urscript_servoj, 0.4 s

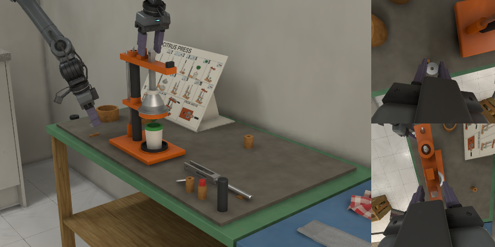R joints 87 25 -100 105 -64 -3 78, 435 -19 1132, 1 26 -97, 100 0 1, 49. L joints 48 49 -111 95 -13 -33 90, 365 240 842, 31 -13 -94, -39 -92 0, 30. Torso joints 643. Base. Camera -472 -1411 1467, 57 75 -33, 80 -60 -1
servoj([1.5181, 0.4436, -1.7509, 1.8306, -1.1242, -0.0575, 1.3595]) # right
rq_move(123) # right
servoj([0.8300, 0.8577, -1.9318, 1.6569, -0.2269, -0.5717, 1.5795]) # left
rq_move(173) # left
set_torso([0.643])
set_base([0.000, 0.000, 0.0000])

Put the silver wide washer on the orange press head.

servoj([1.5564, 0.7127, -1.7648, 1.9355, -1.1349, 0.0018, 1.2038]) # right
servoj([1.0187, 0.9338, -1.9187, 1.9457, -0.4785, -0.5875, 1.4953]) # left
rq_move(255) # left
